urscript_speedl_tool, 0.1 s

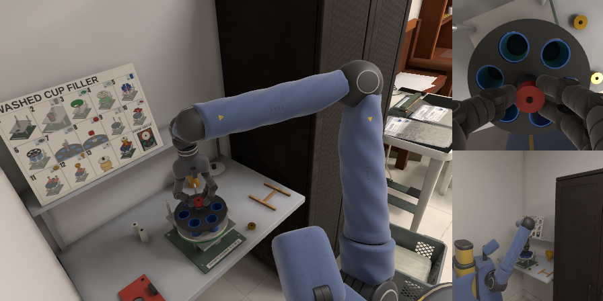R -156 651 737, 0 100 0, 94 0 33, 20, tips 0 -23 176, 15 19 178, -15 22 178. Base. Camera 838, -5 54 84, 100 10 0

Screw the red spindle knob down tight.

speedl(in_tool([0.003, -0.001, 0.009, -0.05, 0.04, 1.94]), a=5)
rq_move(245)
set_thumb([0.000, 0.000, 0.000])
set_index([0.000, 0.000, 0.000])
set_middle([0.000, 0.000, 0.000])
set_base([0.000, 0.000, 0.00])
